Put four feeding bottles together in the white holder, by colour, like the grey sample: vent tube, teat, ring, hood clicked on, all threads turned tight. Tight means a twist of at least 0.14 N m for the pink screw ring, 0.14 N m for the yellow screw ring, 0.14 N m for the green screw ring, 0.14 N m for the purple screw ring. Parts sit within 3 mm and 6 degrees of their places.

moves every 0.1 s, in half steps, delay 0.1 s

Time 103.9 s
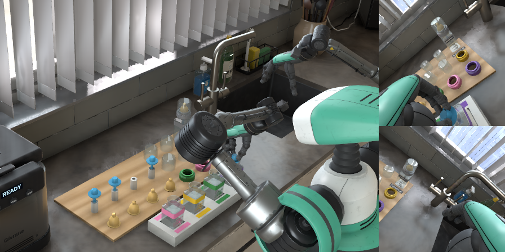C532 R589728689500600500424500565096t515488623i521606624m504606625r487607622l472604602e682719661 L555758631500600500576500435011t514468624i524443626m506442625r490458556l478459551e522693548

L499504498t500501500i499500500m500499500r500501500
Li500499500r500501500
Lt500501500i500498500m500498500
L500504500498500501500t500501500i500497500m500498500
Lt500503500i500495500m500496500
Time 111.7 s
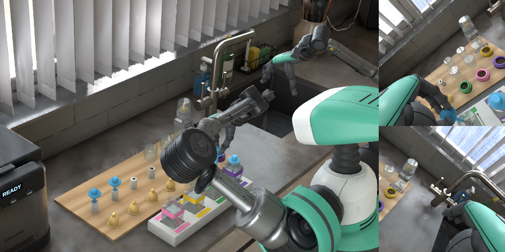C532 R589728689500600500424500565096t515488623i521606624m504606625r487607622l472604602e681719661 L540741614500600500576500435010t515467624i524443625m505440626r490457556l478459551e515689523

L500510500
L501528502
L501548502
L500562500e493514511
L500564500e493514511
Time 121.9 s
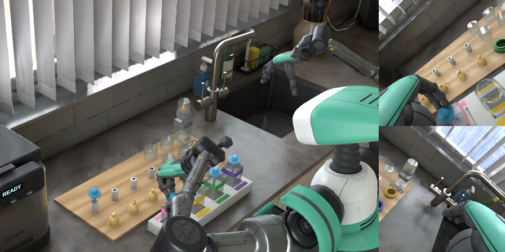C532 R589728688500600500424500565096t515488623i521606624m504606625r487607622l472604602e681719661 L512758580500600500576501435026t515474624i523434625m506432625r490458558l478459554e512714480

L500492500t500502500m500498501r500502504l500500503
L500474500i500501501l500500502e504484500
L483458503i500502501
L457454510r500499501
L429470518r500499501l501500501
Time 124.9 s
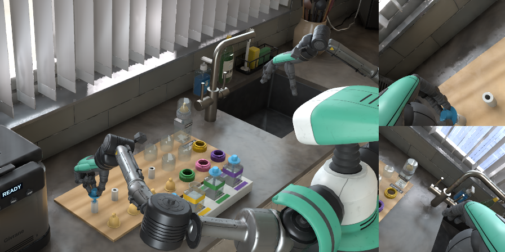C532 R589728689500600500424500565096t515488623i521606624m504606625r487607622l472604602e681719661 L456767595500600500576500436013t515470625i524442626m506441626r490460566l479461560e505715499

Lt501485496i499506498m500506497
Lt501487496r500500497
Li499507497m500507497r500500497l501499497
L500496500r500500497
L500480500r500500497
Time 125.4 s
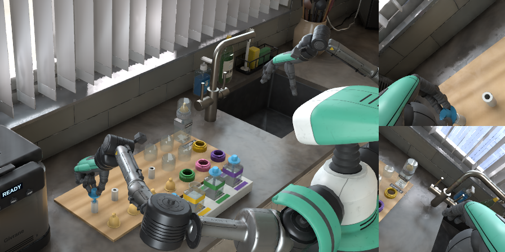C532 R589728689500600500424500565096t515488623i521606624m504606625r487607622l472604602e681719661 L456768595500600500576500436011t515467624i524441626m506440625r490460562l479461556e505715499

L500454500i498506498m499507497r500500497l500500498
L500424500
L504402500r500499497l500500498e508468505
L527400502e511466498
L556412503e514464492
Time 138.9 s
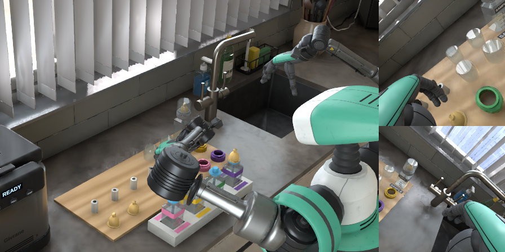C532 R589728689500600500424500565096t515488623i521606624m504606625r487607622l472604602e681719661 L509773626500600500576500435041t514481624i524426625m506425625r490460566l479461560e508705528

L500544500498502501500t501498500i500503500m500503500
L500540500t501495500i500505500m500505500
L500530500i500505500
L499518498t500496500i500505500m500505500
L499508498t500497500i500505500m500505500
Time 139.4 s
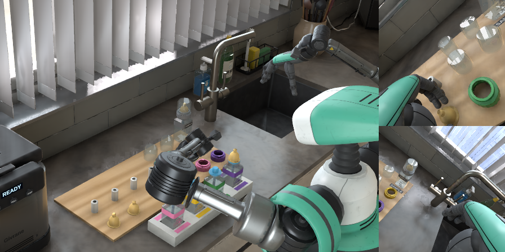C532 R589728689500600500424500565096t515488623i521606624m504606625r487607622l472604602e681719661 L509782626500600499576500435032t515477624i524431625m506430625r490460566l479461560e507710530

Lt500497500i500505500m500505500
L502502499t500496500i500505500m500505500
Lt500496500i500505500m500505500
Lt500501500i500501500m500505500
Lt500499500i500502500m500501500
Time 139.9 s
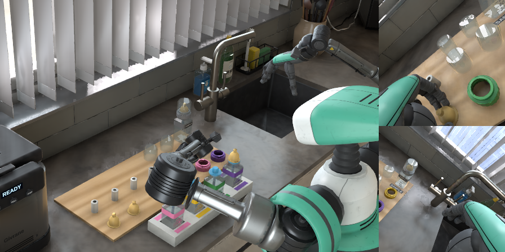C532 R589728689500600500424500565096t515488623i521606624m504606625r487607622l472604602e681719661 L509783626500600499576500435024t515475624i524436626m506436625r490460566l479461560e507710530

L500500500t501493499i499503499m500501499r500500499l500500499
Lt501487497i499505498m500502498r500500497l501500497
Lt501491498i499503499m500502499
L500496500t500491498i500505499m500503499r500500497
L500478500r500500497l501500497
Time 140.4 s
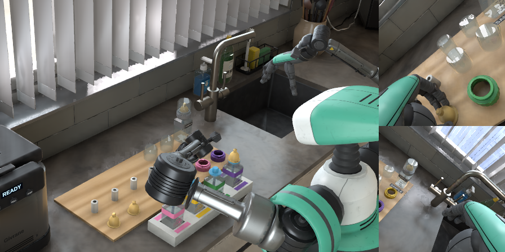C532 R589728689500600500424500565096t515488623i521606624m504606625r487607622l472604602e681719661 L509783626500600499576500435022t515473624i524436626m506436625r490460563l479461557e507710530

L502456499i499506498
L511428495t501492498m500504498r500500497e509466488
L525410491r500500497l500500498e513454483
L550410481502500499500
L572422472t502490498r500499497l500500498
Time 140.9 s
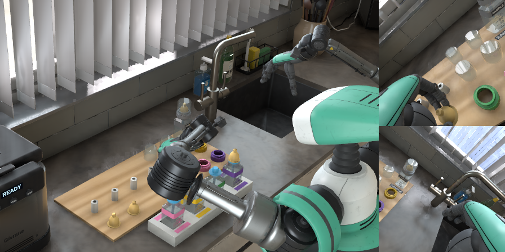C532 R589728689500600500424500565096t515488623i521606624m504606625r487607622l472604602e681719661 L512767625500600500576500435022t515474624i523436625m506437625r491460559l479461554e508704527

L585430466t502488498i499506499m500504499l500499498
L589434466t502487497i499507498e521458492
L589442466r499499499e524456497
L584452469m500505498l500499499
L562482478
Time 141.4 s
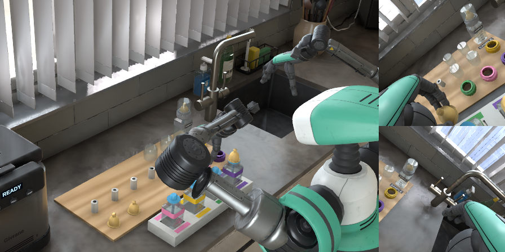C532 R589728689500600500424500565096t515488623i521606624m504606625r487607622l472604602e681719661 L534751616500600500576501435022t515473624i524436625m506437625r490459557l479460552e513694524

L532514487499498498500r500498499
L511522495t501490497i499507498l500499500
Lt501492498i499506499m500503499
Ll500499500
hold
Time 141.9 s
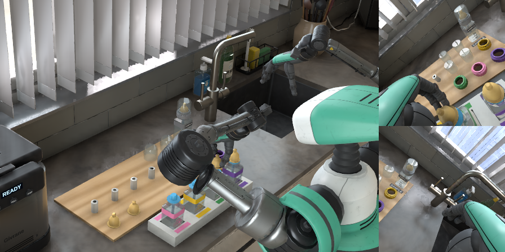C532 R589728689500600500424500565096t515488623i521606624m504606625r487607622l472604602e682719661 L540752614500600500577500436022t515473624i524436626m506437625r490457556l478458551e514692525

hold
hold
L498510501
L498520501
L499524498
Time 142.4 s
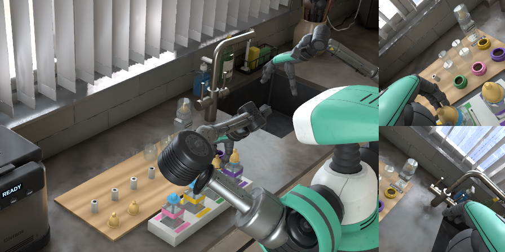C532 R589728689500600500424500565096t515488623i521606624m504606625r487607622l472604602e682719661 L540754614500600500577500436022t515473624i524436626m506437625r490457556l478458551e513693525

L499520498
L500514500
L500508500t501494499i500504499m500502500
L500504500t500498500i500501500m500501500
Lt500501500i500499500m500499500
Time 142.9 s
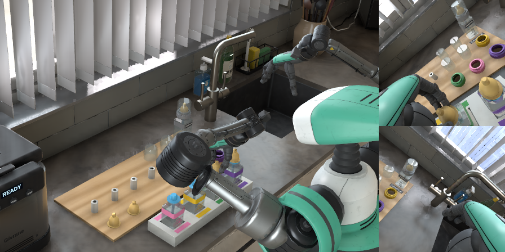C532 R589728689500600500424500565096t515488623i521606624m504606625r487607622l472604602e682719661 L540757614500600500577500436023t515474624i524436626m506436625r490457556l478458551e513694526

L500502500t500501500i500498500
Lt500502500i500498500m500498500
Lt500502500i500497500m500497500
Lt500504500i499496500m500495500
Lt500502500i500494500m500495500r500501504l501502502
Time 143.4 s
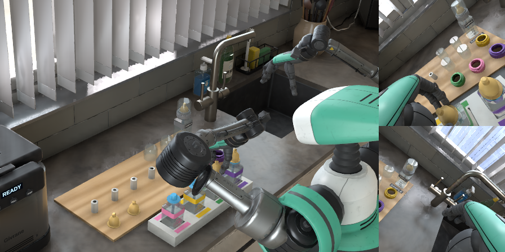C532 R589728689500600500424500565096t515488623i521606624m504606625r487607622l472604602e682719661 L540758614500600500577500436028t515476624i524433626m506434625r490457556l478458551e513694526

Li500496500l500501503
L500492500t500501500i500497499m500497500r500502507l501502506
L500474500t500503500i500496499m500495500l500501504
L493454497m500496500r500500503e508482483
L476438491i500498500r500500502l500500502
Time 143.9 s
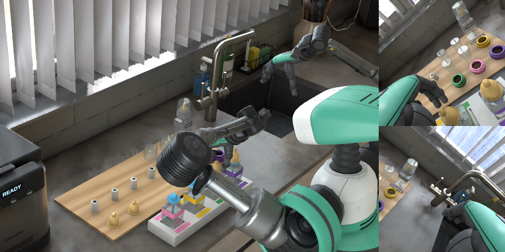C532 R589728689500600500424500565096t515488623i521606624m504606625r487607622l472604602e682719661 L540754614500600500577500436038t515479624i524427625m506427625r490459563l478460556e513693526

L453448484r500500502
L424486476r500501503
L407526471l500500501
L400544467e477544439
L403546468l500500501e483540442
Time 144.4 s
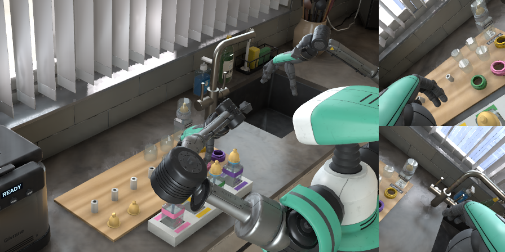C532 R589728688500600500424500565096t515488623i521606624m504606625r487607622l472604602e682719661 L523750609501600500576500436041t515481624i524425625m506425625r490460566l478460558e511696514

L403544468e487540445
L405544467499500503500e490538450
L403544468l501501501
L404544470
L408544469
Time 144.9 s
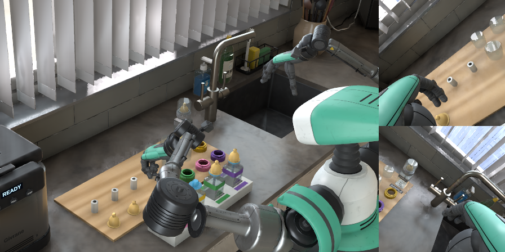C532 R589728688500600500424500565096t515488623i521606624m504606625r487607622l472604602e682719661 L498761601500600500576500435041t515481624i524425625m506425625r490460566l479461560e507706500

L420542474
L449538482
L476530491
L493516497
L498504501500500500500
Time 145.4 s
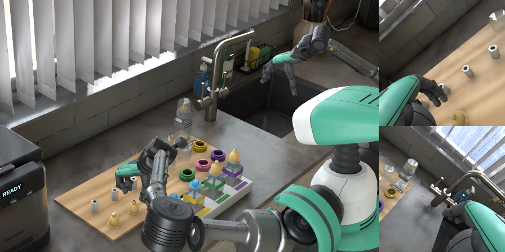C532 R589728688500600500424500565096t515488623i521606624m504606625r487607622l472604602e682719661 L483771596500600500576500435041t515481624i524425625m506425625r490460566l479461560e506714495

hold
hold
hold
L502510499
L502524499e499500503
L500538500
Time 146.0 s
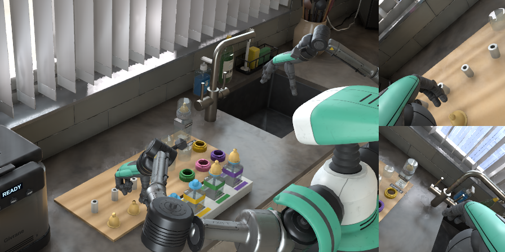C532 R589728689500600500424500565096t515488623i521606624m504606625r487607622l472604602e681719661 L483773596500600500576500435041t515481624i524425625m506425625r490460566l479461560e506714495

L500542500t500497500i500502500m500503500
L500540500t500495500i500505500m500505500
L500530500t500495500m500505500
L500516500t500495500i500505500m500505500
L500508500t500496500i500505500m500505500
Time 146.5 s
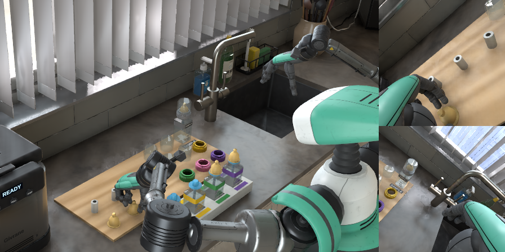C532 R589728689500600500424500565096t515488623i521606624m504606625r487607622l472604602e682719661 L483782597500600500576500435031t515476624i524430625m506430625r490460566l479461560e505716496

Lt500496500i500505500m500505500
L501502497t500496500i500505500m500505500
Lt500501500i500505500m500505500
L500500500t500497499i500501499m500501499
L500500500t501491498i499502499m500502499r500500498l500499498
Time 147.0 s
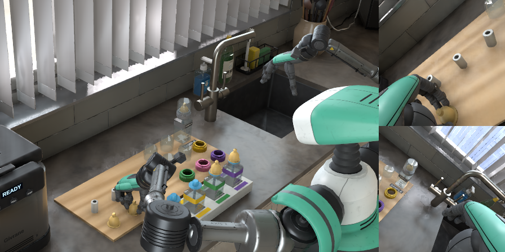C532 R589728689500600500424500565096t515488623i521606624m504606625r487607622l472604602e682719661 L483783596500600500576500435024t515475625i524436626m506436626r490460566l479461560e505717496

Lt502484496i499503499m500503498r500500497l500500497
Li499505499m500505498l501500497
Lt501487497i499507499m500506498r500500497l501500497
L500496500i499508498m500507498r500500497
L500482500t500492498i500506498m500505498l500500498
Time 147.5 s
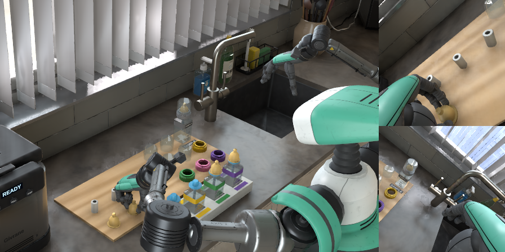C532 R589728689500600500424500565096t515488623i521606624m504606625r487607622l472604602e682719661 L483783596500600500576500435022t515471624i523434626m506435625r490460563l479461556e505717496

L503462501r500500497l500500498
L517438501i500504499l500500498e506480491
L535424500i499504499m500504499r500500497l500499498e509470492
L559426501
L578434501t500489497i499505498r500499498l500499498
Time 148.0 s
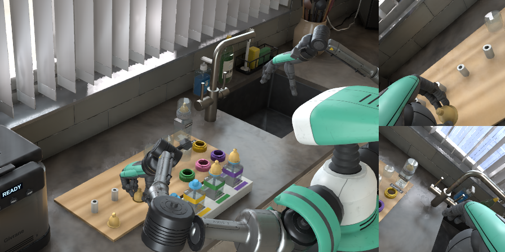C532 R589728689500600500424500565096t515488623i521606624m504606625r487607622l472604602e681719661 L488769596500600500576500435022t515472624i524435625m507436625r491460559l479460553e506713495

L590442501t501488497i499506499m499506498
L591444503t501487497l500499499
L591444503r499499499l500499499e508462514
L590444501i499507498e512458519
L590450501r499499499e512458523
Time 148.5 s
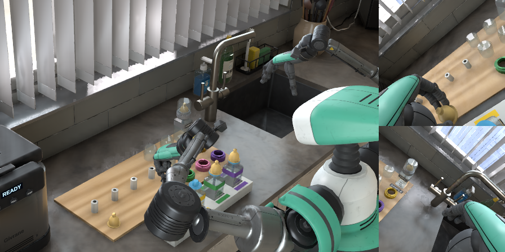C532 R589728689500600500424500565096t515488623i521606624m504606625r487607622l472604602e681719661 L511755597499600500576501435022t515472624i524435626m506435625r490459557l478459551e508706496

L583464501e510464524
L557492500
L529518501r500498499
L507520500
L500508500
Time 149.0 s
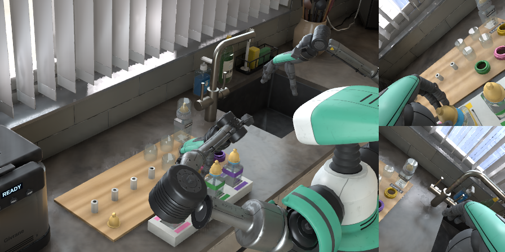C532 R589728689500600500424500565096t515488623i521606624m504606625r487607622l472604602e681719661 L526751597499600500576500435022t515472624i524435625m506436625r490458556l478458551e510699501

hold
hold
L500508500
L500518500
L500524500
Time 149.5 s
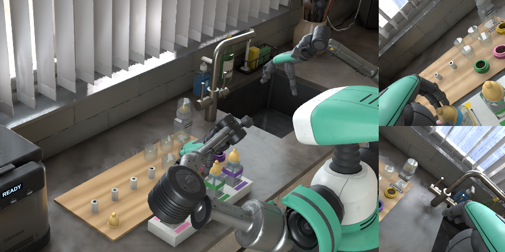C532 R589728688500600500424500565096t515488623i521606624m504606625r487607622l472604602e681719661 L526753597500600500576500435022t515472624i524435625m506436625r490457556l478458551e510699502

L500520500
L500514500
L500508500t500491498i499505499m500504498
L500506500t500497499i500502499m500502499
Lt500501500i500499500m500499500
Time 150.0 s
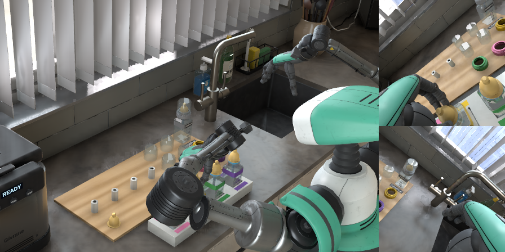C532 R589728689500600500424500565096t515488623i521606624m504606625r487607622l472604602e681719661 L525757597500600500576500435022t515472624i524435626m506436625r490457556l478458551e509701502

Lt500501500i500498500m500498500
Lt500501500i500498500m500498500
Lt500502500i500497500m500497500
Lt500504500i500496500m500495500r500501501l500501501
Lt500503500r500501502
Lr500502506l501502505
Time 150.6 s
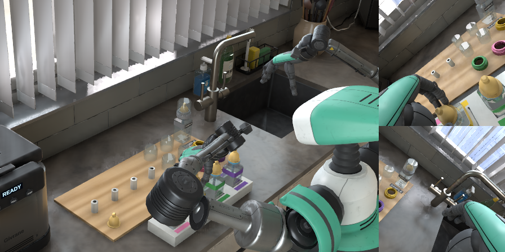C532 R589728689500600500424500565096t515488623i521606624m504606625r487607622l472604602e681719661 L525757597500600500576500435031t515476624i524430625m506431625r490457556l478459551e509701502

L499492498t500503500i500497500m500497500r500501504l501501504
L499476498t500504500i500496500m500496500r500503504
L493456497r500501505l500499503
L480438494l500500503e510488478
L457446487e508498467
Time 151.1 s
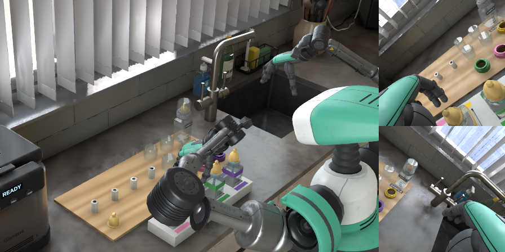C532 R589728689500600500424500565096t515488623i521606624m504606625r487607622l472604602e681719661 L524751596500600500576500435040t515480624i524426625m506425625r490460563l478460556e510700501

L429486480r500500502e499522453
L410524476r500500501l500500501e494542452
L403544473500500500500e495548454
L403546473e498546454
L406546473l501501501e500540462
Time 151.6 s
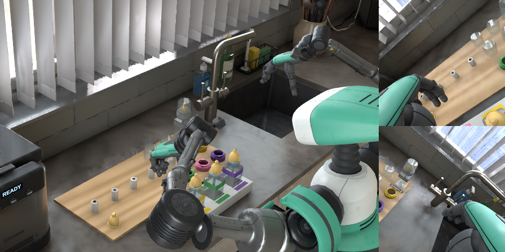C532 R589728688500600500424500565096t515488623i521606624m504606625r487607622l472604602e681719661 L504752591500600500576500435041t515481624i524425625m506425625r490460566l478460559e510706491

L406544473
L406544473
L406544473
L409544474
L423542477
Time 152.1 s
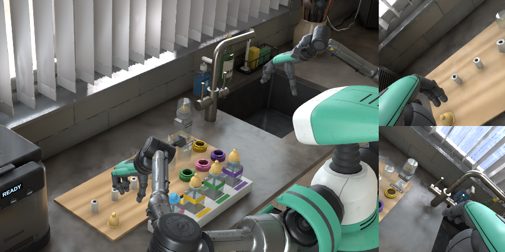C532 R589728689500600500424500565096t515488623i521606624m504606625r487607622l472604602e682719661 L480764584500600500576500435041t515481624i524425625m506425625r490460566l479461560e510716483

L451538485
L477528493
L494514499
L500504500
hold
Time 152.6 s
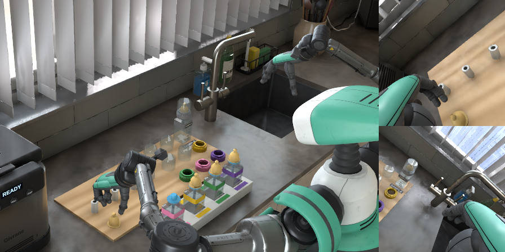C532 R589728689500600500424500565096t515488623i521606624m504606625r487607622l472604602e682719661 L471771582500600500576500435041t515481624i524425625m506425625r490460566l479461560e510719482

hold
L500510500
L500524500e499500503
L500538500e499498506
L500542500t500497500i500503500m500503500e498502504
L500540500t500495500i500505500m500505500e496510505
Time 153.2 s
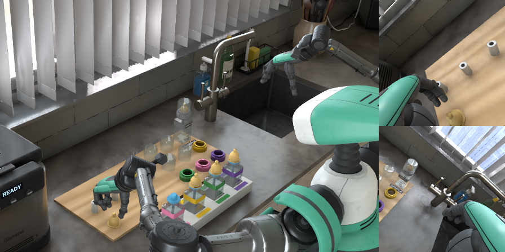C532 R589728688500600500424500565096t515488623i521606624m504606625r487607622l472604602e682719661 L471775582500600500576500435041t515481624i524425625m506425625r490460566l479461560e510719483

L500530500i500505500
L500518500t500496500i500505500m500505500
L500508500t500496500i500506500m500505500
Lt500496500m500505500
Lt500496500i500506500m500505500
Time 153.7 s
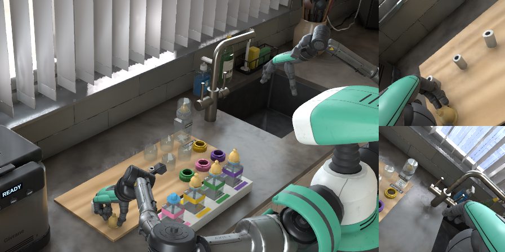C532 R589728688500600500424500565096t515488623i521606624m504606625r487607622l472604602e681719661 L471782582500600500576500435028t515475624i524432626m506432625r490460566l479461560e509721483

L500500500t500501500i500501500m500505500
Lt500498500i500502500m500501500
Lt501493498i499503499m500502499r500500499l500500499
Lt501486497i499506498m500503498r500500497l500500497
Lt501485496i499507498m500505498l501500497
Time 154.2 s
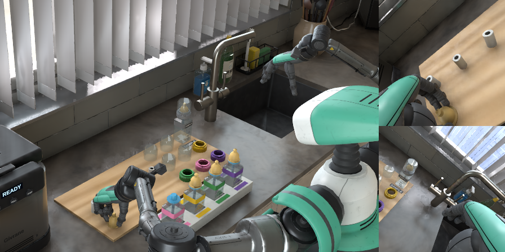C532 R589728688500600500424500565096t515488623i521606624m504606625r487607622l472604602e681719661 L471783582500600500576500435024t515474625i524436626m506435626r490460566l479461559e509721483

Lt501487497m500505498r500500497
L502496499t501487497i499507498m500506498r500500497l501499497
L502482499
L503464501r500500497
L514440501r500500497l500500498
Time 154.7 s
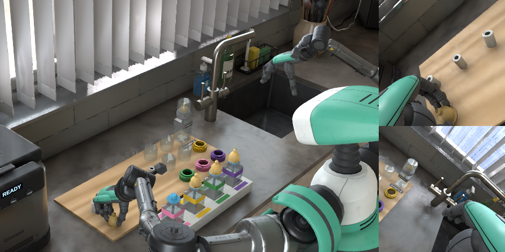C532 R589728689500600500424500565096t515488623i521606624m504606625r487607622l472604602e681719661 L471781582500600500576500435022t515472624i524436625m506436625r490460561l479460555e509721483

L531424497
L556424496r500499497l500500498
L575434496
L585442497e510482489
L587444496t502487497r499499499l500499499e509480495
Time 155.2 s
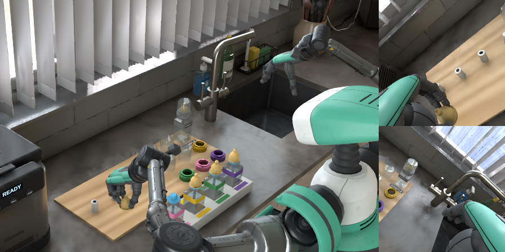C532 R589728688500600500424500565096t515488623i521606624m504606625r487607622l472604602e681719661 L481765581499600501576501435022t515472624i524436625m506436625r490460558l479460552e511718480

L588444495e507480493
L588444495
L587450496r500498499l500499499
L581464497
L554492500
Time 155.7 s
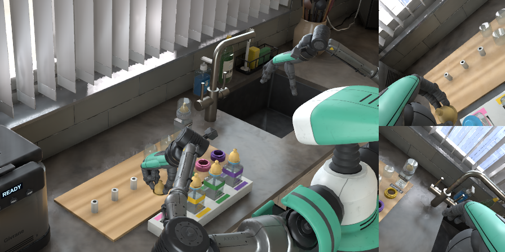C532 R589728688500600500424500565096t515488623i521606624m504606625r487607622l472604602e681719661 L503751580499600500576501435022t515472624i524436625m506436625r490459557l478459551e513713478

L528516499
L509520499
hold
hold
hold
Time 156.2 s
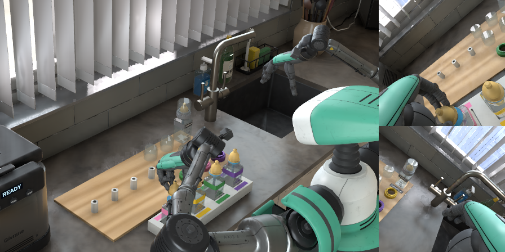C532 R589728688500600500424500565096t515488623i521606624m504606625r487607622l472604602e681719661 L511752579499600500576500435022t515472624i524436625m506436625r490457556l478458551e513712479

hold
hold
L498510501
L498518501
L498522501
L500520500
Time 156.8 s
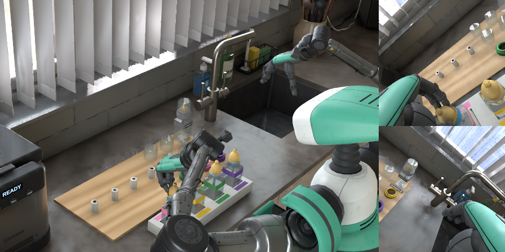C532 R589728689500600500424500565096t515488623i521606624m504606625r487607622l472604602e681719661 L511754580500600500576500435022t515472624i524436625m506436625r490457556l478458551e513713479

L500516500
L500510500t501490497i499505498m500505498
Lt500497499i500502499m500502499
L500502500t500501500i500499500m500499500
Lt500501500i500499500m500498500
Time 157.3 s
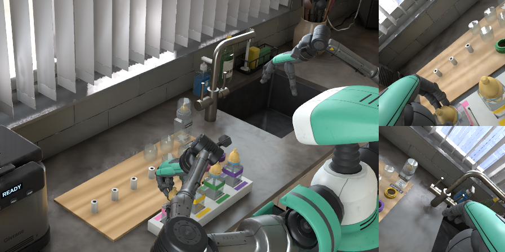C532 R589728689500600500424500565096t515488623i521606624m504606625r487607622l472604602e681719661 L511757580500600500576500435023t515473624i524436625m506436625r490457556l478458551e512714479

Lt500501500i500498500m500498500
Lt500502500i500497500m500497500
Lt500504500i500494500m500495500r500501501l500501501
Lm500496500r500503503
L502496499t500502500r500502506l500501504
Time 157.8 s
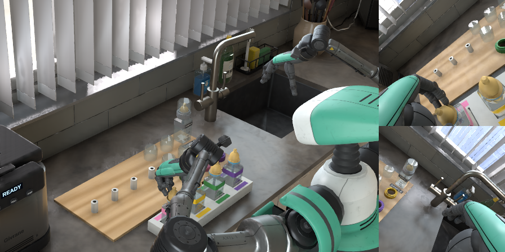C532 R589728689500600500424500565096t515488623i521606624m504606625r487607622l472604602e681719661 L511757580500600500576500435031t515477624i524431625m506431625r490458556l478459551e512714479

L502482499i499499500l501501504
L499462498r500500503l501501506e505484497
L493438493r500500502e509480495
L485422483r500500502l500500503
L465430463r500500502l500500502
